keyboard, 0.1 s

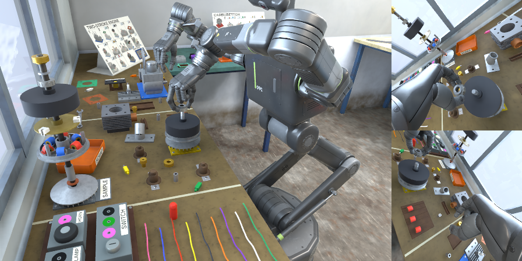R -108 348 1106, 0 100 0, -63 0 -78, 11, tips 15 28 124, 15 65 125, 6 43 74, -10 40 66, -21 39 59. L -38 382 823, 0 100 0, 89 0 45, 25, tips 16 -27 124, 24 -67 125, 6 -67 125, -10 -40 59, -21 -40 53. Base. Camera 555, 1 50 87, 100 -1 0

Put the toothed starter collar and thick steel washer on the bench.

L> d1 f6 s23 q4 x15
